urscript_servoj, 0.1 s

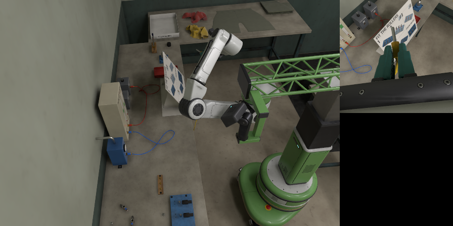R joints -19 111 28 119 -99 -99 112, 539 -256 1438, 41 -67 -62, -75 -63 19, 13. Torso joints 445. Base. Camera 771 878 2252, -1 -67 -74, -99 9 -6
servoj([-0.3243, 1.9309, 0.4842, 2.0704, -1.7211, -1.7248, 1.9619])
rq_move(220)
set_torso([0.445])
set_base([0.000, 0.000, 0.0000])

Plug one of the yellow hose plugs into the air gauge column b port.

rq_move(255)
set_base([0.000, 0.000, -0.0001])
